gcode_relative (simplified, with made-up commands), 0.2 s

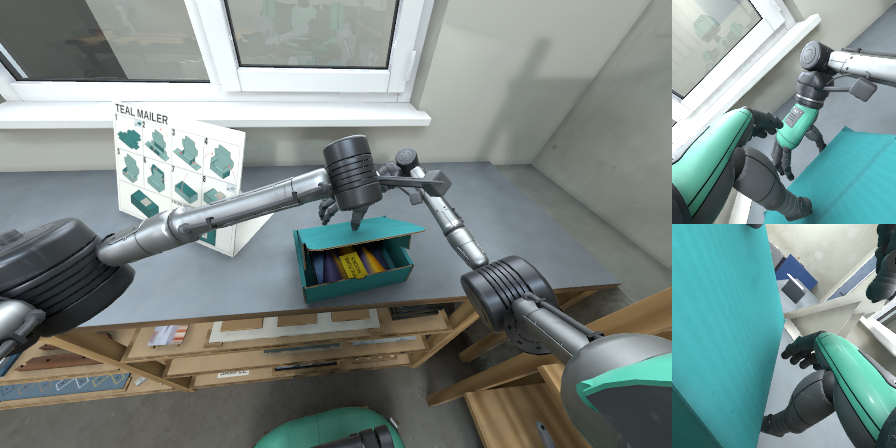R 574 -129 827, 1 35 -94, -8 93 35, 80, tips 15 -1 124, 21 93 126, 4 94 125, -13 95 122, -27 96 107. L 493 -136 960, 24 -7 -97, -93 26 -25, 96, tips 17 7 123, 21 -106 124, 4 -106 125, -12 -107 122, -28 -104 102. Base. Head -12 36. Camera 158 -18 1257, 68 -16 -72, -20 -98 3

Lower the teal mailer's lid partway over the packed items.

T1 G91 G1 X0.0 Y0.0 Z0.0 A0.0 B0.0 C0.0 S80.2
T2 G91 G1 X-4.0 Y-0.1 Z-10.5 A0.0 B0.0 C-0.3 S96.0
